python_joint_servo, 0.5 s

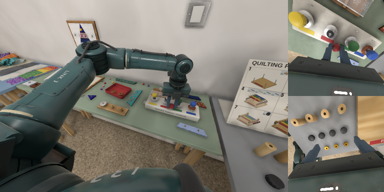R joints 25 115 -22 112 112 -86 11, 314 -475 141, 0 0 -100, 0 -100 0, 110. L joints 102 15 -101 84 102 -83 81, 480 21 62, 0 0 -100, 24 -97 0, 24. Torso joints 247. Base. Head 21 40. Camera 109 30 405, 72 27 -64, 35 -94 0
right.servo_j([0.429, 2.000, -0.378, 1.947, 1.963, -1.507, 0.193])
right.gripper.move(0.110)
left.servo_j([1.775, 0.262, -1.762, 1.474, 1.785, -1.453, 1.418])
left.gripper.move(0.024)
torso.move(0.247)
base.move(0.000, 0.000, 0.000)
head.move(0.359, 0.690)

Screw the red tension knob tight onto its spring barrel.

right.servo_j([0.429, 2.001, -0.377, 1.946, 1.964, -1.508, 0.193])
left.servo_j([1.845, 0.289, -1.770, 1.391, 1.852, -1.502, 1.697])
left.gripper.move(0.015)
torso.move(0.246)
